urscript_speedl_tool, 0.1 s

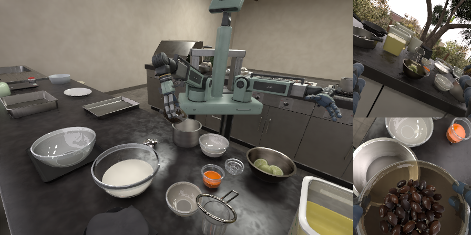R 3 319 740, 31 90 -30, -25 -23 -94, 111, tips 0 -67 147, 12 63 147, -12 60 148. L 702 284 764, -68 7 -73, -68 -43 59, 126, tips 0 75 145, 12 -74 147, -12 -74 147. Camera 492, 1 42 91, 100 -3 0

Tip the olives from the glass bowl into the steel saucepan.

speedl(in_tool([-0.032, -0.015, -0.017, -0.02, -0.07, -0.05]), a=5) # right
rq_move(60) # right
set_thumb([0.000, 0.000, 0.000]) # right
set_index([0.000, 0.000, 0.000]) # right
set_middle([0.000, 0.000, 0.000]) # right
speedl(in_tool([0.000, 0.000, 0.000, 0.00, 0.00, 0.00]), a=5) # left
rq_move(0) # left
set_thumb([0.000, 0.000, 0.000]) # left
set_index([0.000, 0.000, 0.000]) # left
set_middle([0.000, 0.000, 0.000]) # left
